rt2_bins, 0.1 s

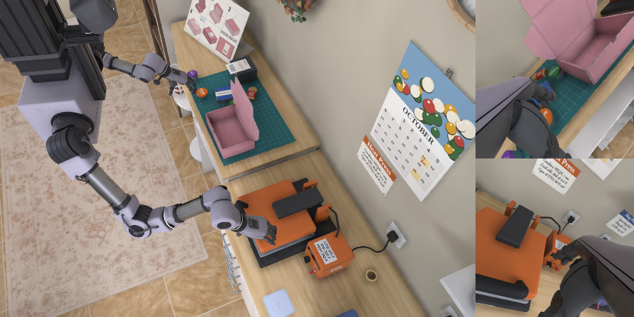R 592 -425 225, 0 0 -100, 100 0 0, 96, tips 15 -12 123, 26 105 124, 5 106 125, -16 106 122, -40 102 103. L 329 374 120, 0 0 -100, -100 0 0, 96, tips 15 12 123, 26 -105 124, 5 -106 125, -16 -106 122, -40 -102 103. Base. Camera 513 -947 1497, 3 55 -83, 100 -9 -3

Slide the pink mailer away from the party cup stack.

0 128 128 128 128 128 128 0 128 128 128 128 128 128 128 128 128 128 128 128 128 128 128 128 128 128 128 128 128 0 128 128 128 128 128 128 128 128 128 128 128 128 128 128 128 113 126 120
